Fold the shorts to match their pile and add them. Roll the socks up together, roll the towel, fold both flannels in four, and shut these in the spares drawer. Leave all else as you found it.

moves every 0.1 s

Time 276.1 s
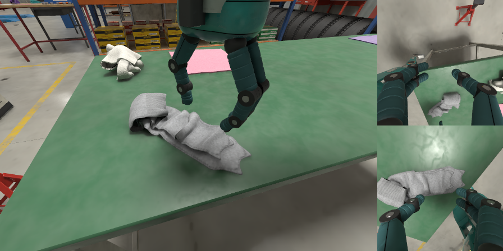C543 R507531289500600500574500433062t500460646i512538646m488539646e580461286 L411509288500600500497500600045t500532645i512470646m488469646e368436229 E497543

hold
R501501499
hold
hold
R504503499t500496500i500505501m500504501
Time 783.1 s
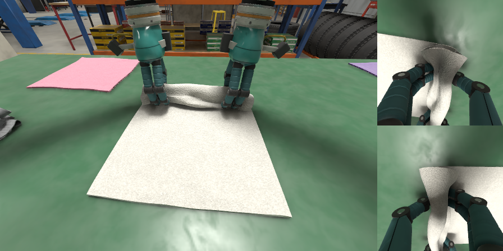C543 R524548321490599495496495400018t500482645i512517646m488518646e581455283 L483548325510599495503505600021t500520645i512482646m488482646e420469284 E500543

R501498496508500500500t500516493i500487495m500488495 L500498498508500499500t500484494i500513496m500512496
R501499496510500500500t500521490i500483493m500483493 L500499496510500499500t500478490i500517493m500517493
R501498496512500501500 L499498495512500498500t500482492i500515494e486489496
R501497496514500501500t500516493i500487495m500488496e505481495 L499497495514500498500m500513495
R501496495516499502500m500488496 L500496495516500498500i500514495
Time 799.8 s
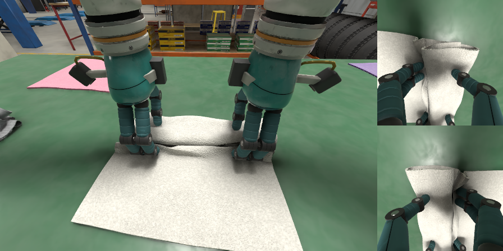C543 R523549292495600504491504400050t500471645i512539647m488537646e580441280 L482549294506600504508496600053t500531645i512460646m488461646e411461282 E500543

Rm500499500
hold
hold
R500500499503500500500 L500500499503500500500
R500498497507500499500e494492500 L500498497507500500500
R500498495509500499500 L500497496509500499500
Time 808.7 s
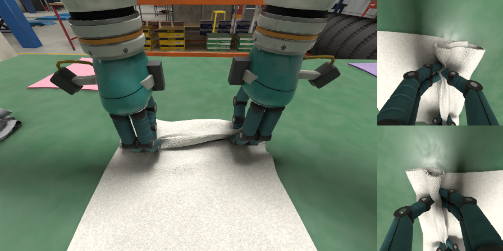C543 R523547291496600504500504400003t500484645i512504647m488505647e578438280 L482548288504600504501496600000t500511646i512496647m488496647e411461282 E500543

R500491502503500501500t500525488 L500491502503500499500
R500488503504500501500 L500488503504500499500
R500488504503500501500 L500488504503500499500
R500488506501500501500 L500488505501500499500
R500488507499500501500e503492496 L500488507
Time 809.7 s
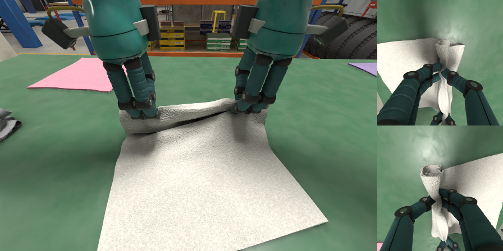C543 R523536299493600502500502400001t500486645i512504646m488504647e583433277 L482536296508600502501498600000t500511646i512496647m488495647e408455280 E500543

R500495510497500501500 L500495510498500500500
hold
R500499501 L500500501
R500500500
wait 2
L500500500
R500500500
Rm500499497
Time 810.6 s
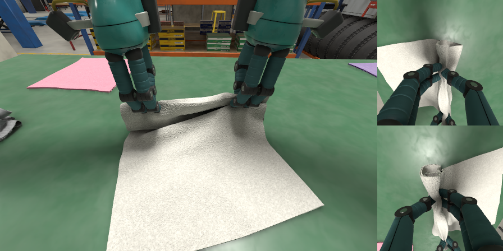C543 R523535301492600500500500400001t500486645i512504646m488504647e583434277 L482535297508600500501500600000t500511646i512496647m488495647e409455280 E500543

Rm500507499
Rm500507499
Rm500507499
Rm500508499
Rm500509500
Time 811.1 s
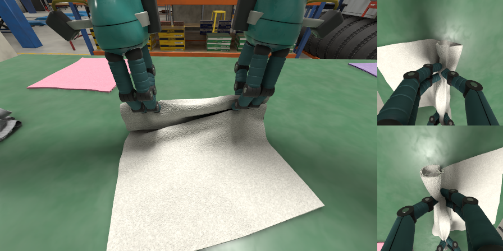C543 R523535301492600500500500400003t500491644i512506647m488515646e583434277 L482535297508600500501500600000t500511646i512496647m488495647e409455280 E500543

Rm500510500
Rm500511501
hold
hold
Rm500503500
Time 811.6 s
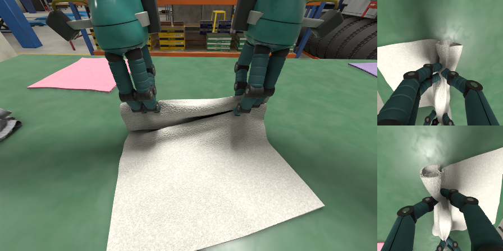C543 R523535301492600500500500400009t500491644i512506647m488528647e583434277 L482535297508600500501500600000t500511646i512496647m488495647e409455280 E500543

hold
hold
Rm500492501
Rm500484496
Rm500484496
Rm500484495
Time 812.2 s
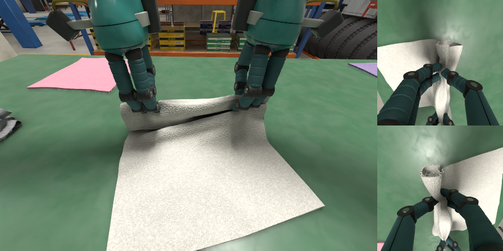C543 R523535301492600500500500400003t500491644i512506647m488516644e583434277 L482535297508600500501500600000t500511646i512496647m488495647e409455280 E500543

Rm500485494
Rm500485493
Rm500485493
Rm500486493
Rm500486493
Rm500486493
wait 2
Ri500507499m500486493
hold
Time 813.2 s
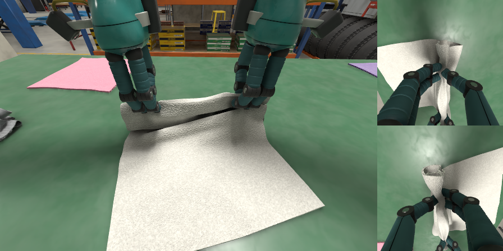C543 R523535301492600500500500400001t500493643i512511647m488510643e583434277 L482535297508600500501500600000t500511646i512496647m488495647e409455280 E500543

Ri500507499
Ri500508499
Ri500509500
Ri500510500
Ri500509500
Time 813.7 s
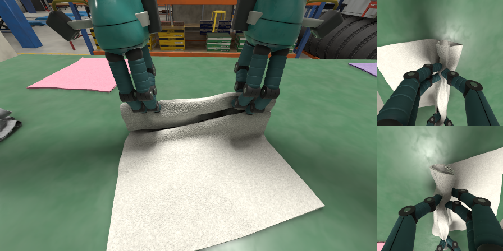C543 R523535301492600500500500400005t500496642i512525647m488511643e583434277 L482535297508600500501500600000t500511646i512496647m488495647e409455280 E500543

hold
hold
hold
hold
Ri500490501
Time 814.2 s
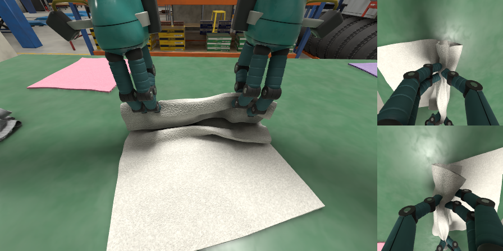C543 R523535301492600500500500400007t500496642i512529647m488511643e583434277 L482535297508600500501500600000t500511646i512496647m488495647e409455280 E500543

Ri500484496
Ri500484496
Ri500484495
Ri500485494
Ri500485494
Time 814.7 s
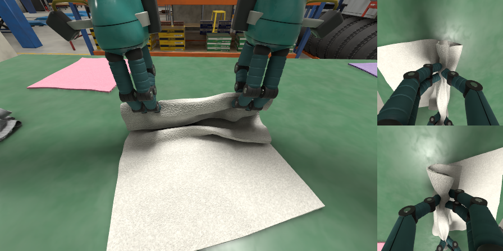C543 R523535301492600500500500400000t500496642i512514644m488511643e583434277 L482535297508600500501500600000t500511646i512496647m488495647e409455280 E500543

Ri500485493
hold
Ri500485493
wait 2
R500496503 L500496504499500500500
R500493507499500500500 L500493509498500500500
R501492510498500500500 L500492512498500500500
R501493510498500500500 L500493513498500500500
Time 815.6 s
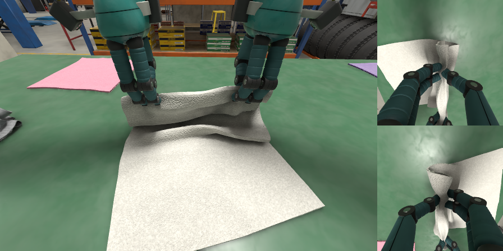C543 R523533304492600498500498400000t500495642i512513644m488511643e584434277 L482533301508600498501502600000t500511646i512496647m488495647e409454281 E500543

R500494511498500500500 L500494514498500500500
R500496512497500500500 L500496515498500500500
R500499514496500500500 L500499515496500500500
R500502515496500500500 L500502515495500500500
R500506516495500500500 L500506516494500500500
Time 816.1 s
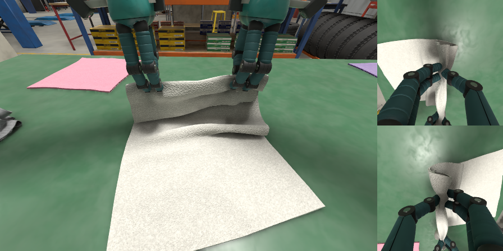C543 R524531311492599492499492400000t500495641i512513644m488511643e582438279 L483531309508599492501508600000t500511645i512496647m488495647e413456282 E500543

R499508517494500500500 L500508517494500500500
R500510517493500500500 L500510517494500500500
R500511516493500499500 L500511516493500500500
R500512515493500499500 L500512515493500500500
R500511514493500500500 L500511514494499500500
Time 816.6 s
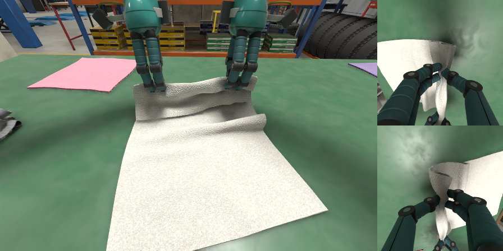C543 R524537319492597479499479402000t500496641i512513644m488511643e575449283 L483537317508597479501521598000t500510645i512496647m488495647e421463285 E500543

R500511513494500500500 L499511513494500501500
R499511512494500500500 L499511513494500501500
R500511511494500500500 L500512511494500500500
R500511511495500500500 L500512510494500500500
R500511510495500500500 L500511509495500500500
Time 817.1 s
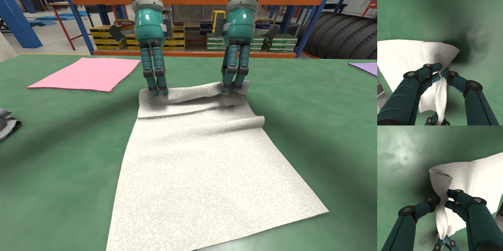C543 R524543326492594467500467406000t500496641i512513644m488511643e565462286 L483543324508594467501533594000t500510645i512495647m488495647e433471286 E500543

R500510507496500500500 L500509507496500500500
R499505504498500500500 L500505504
R500501501
hold
hold
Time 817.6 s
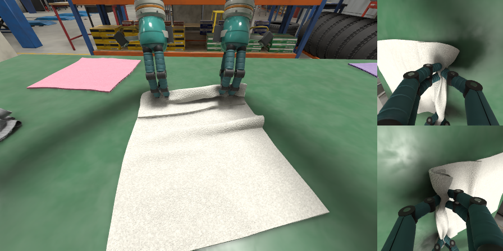C543 R524545328492593463500463407000t500496641i512513644m488511643e559467286 L483545326508593463501537593000t500510645i512495647m488495647e439473286 E500543

R500500502502500500500t500492502i500507503m500509504 L500501504502500500500t500477488i500518490m500518490
R500500504504500500500t500469504i500517503m500520504 L500501508504500500500t500489494i500505496m500506496
R500500506506500500500t500458503i500529502m500532503 L500501510506500500500t500514500i500482500m500482500
R500501507508500500500t500459501i500531500m500531500 L500501509507500500500t500528501i500467500m500465500
R500500509509500500500t500481500i500518500m500517500 L500500509509500500500t500530501i500468500m500465499
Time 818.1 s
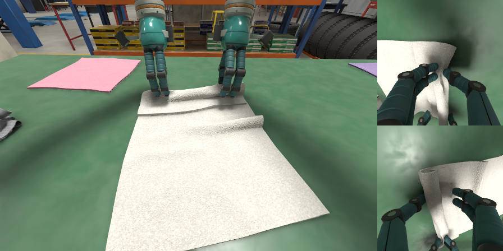C543 R524546330492596472500472404061t500459645i512537647m488537647e562464286 L483546330508595471501529596020t500520645i512483647m488482647e438472286 E500543

R499500510510500500500t500496501i500507500m500506500 L500500509510500500500t500526500i500475500m500474499
R500500510510500500500t500503501i500499500 L500500510511500500500t500513499i500486499m500488499
R500500509510500500500m500499500 L501499510511500500500m500496500
R500499509511500500500i500499500 L501499509510500500500i500497500
R500498509511500501500t500501500 L500498508510500500500i500499500
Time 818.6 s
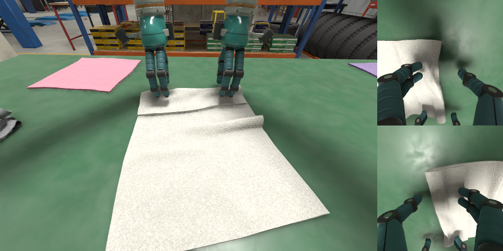C543 R524546336492599491500491400071t500455646i512543646m488543647e567458285 L483546335508599491501509600070t500544645i512457647m488457647e432469286 E500543

R500495507510500501500e507484498 L500496507510500499500
R500493506510500500500e506481498 L500492506511500499500
R500488504511500500500 L500488504511500500500e487483499
R501487501510500500500 L500486501510500500500
R501482499508500500500 L500482499507500500500
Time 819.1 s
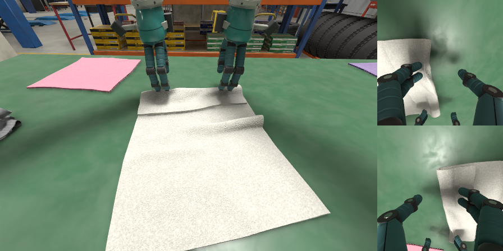C543 R524540339492599511500511401071t500456646i512543647m488543647e572448284 L483540339508599511501489599070t500544645i512457647m488457647e424461285 E500543

R500485493504500500500 L499485494504500500500
R500488487 L500488488
R500491484 L500492483
R500496489 L500496488500500500500
R500499496
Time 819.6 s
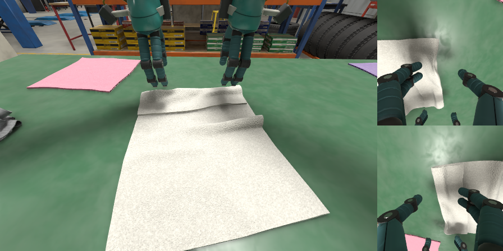C543 R523535333492599515500515401071t500456646i512543647m488543647e575440281 L483535333508599515501485599070t500544645i512457647m488457647e419456284 E500543

R501500499500500500500
R500500500
hold
R500500499t500504500i500496500m500496500 L500499499t500495500i500504500m500504500
R503500493499500499500t500512500i500488500m500488500 L500500495499500500500t500488500i500512500m500512500
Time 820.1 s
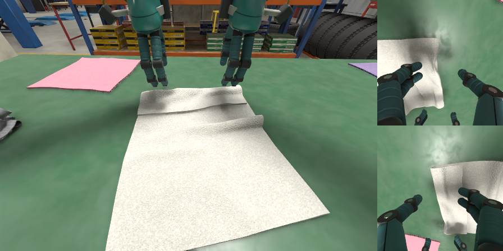C543 R524535333492599515500515401070t500456646i512543647m488543647e575440281 L483535333508599515501485599069t500544645i512457647m488457647e419456284 E500543

R506500487498500499500i500488500 L501500491498500501500t500488500
R507500483498500500500t500503500i500498500m500498500 L501500488498500501500t500496500i500503500m500503500
R507500481497500500500t500511498i500492499m500492499 L501501486497500500500t500489498i500509498m500509498
R507501479497500499500t500503500i500498500m500498500 L501502485497500500500t500497500i500503500m500503500
R507502479497500499500t500511498i500491499m500491499 L501502483497500501500t500490499i500509499m500509499
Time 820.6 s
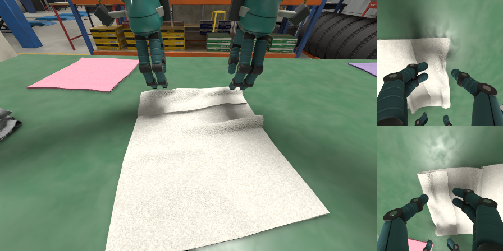C543 R527535323493599511500511401044t500470645i512531646m488531646e580436279 L483535326508599510501489599042t500529644i512470646m488470646e418455284 E500543

R507502478496500499500t500498500i500499500m500499500 L501502482497500501500t500503501i500499501m500499501
R506502477496500499500 L501502482496500501500t500503501
R506503476496500499500t500495501 L501503481496500501500
R505504476496500500500t500498501 L501503480496500501500
R504504476496501500500 L500504479496500500500
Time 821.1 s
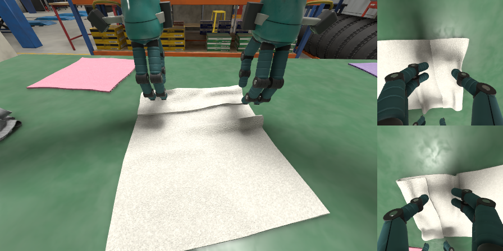C543 R530536310494600504500504400044t500468645i512530646m488530646e584434277 L484537315505600504501496600044t500531646i512470647m488470647e416455283 E500543

R503504475497500499500 L500504478497500500500
R501504475498500499500 L500504477498500501500e498496499
R500505475498500500500e499493498 L500505476498500501500e498496499
R501507474e497495499 L501506475
R500508473 L500508474
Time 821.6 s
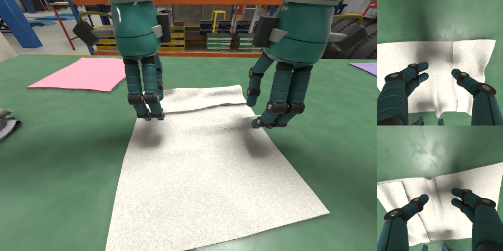C543 R531539296495600500500500400044t500469646i512530646m488530646e584431275 L484539302505600500501500600045t500531646i512469647m488469647e414454283 E500543

R500509476 L500510476
R500510480 L500511479
R500512484 L500512484
R500513489 L501512489
R500515493 L501515493500500499500
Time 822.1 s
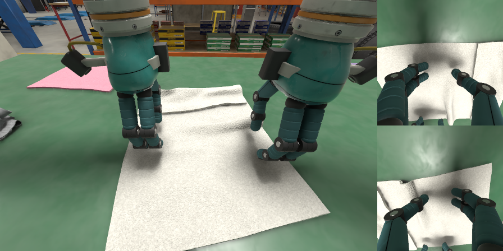C543 R531545286495600500500500400044t500469646i512530646m488530646e583432277 L484545292505600500501500600045t500531646i512469647m488469647e414457283 E500543

R500515496 L500516496
R500510498501500500500 L499510498
hold
Ri500501501
Rm500501500 L500501500
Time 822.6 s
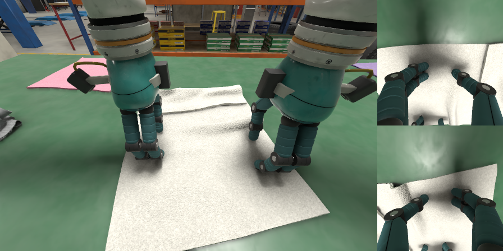C543 R531549285495600501500501400044t500469646i512530646m488530646e582435278 L484550291505600500501500600044t500532646i512470647m488469647e414460283 E500543

R500501499
R499501496 L499501499
R499500492i500502501e502503500 L499501498
R498500490i500503501e505506500 L499501497i500499500
R498501489e505507500 L498501497m500500499
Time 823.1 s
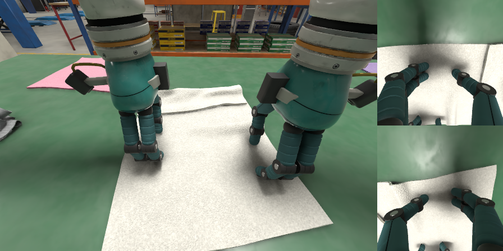C543 R530549281495600501500501400044t500469646i512529647m488530646e583436278 L484550290505600500501500600044t500532646i512471646m488470647e413460283 E500543

R498501487i500503500 L498501497
R498501486 L498501497i500498500
R498501486i500503500 L498500496
R498500486 L497500496i500497501
R498501486i500503501 L498501497m500500501
